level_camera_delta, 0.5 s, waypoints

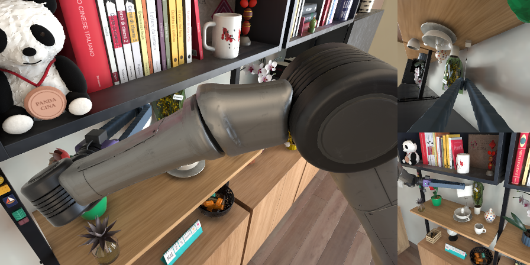R -189 366 678, 10 15 98, -99 0 10, 0. Camera 586, 0 55 83, 100 0 0

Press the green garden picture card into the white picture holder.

R500503500500500500501
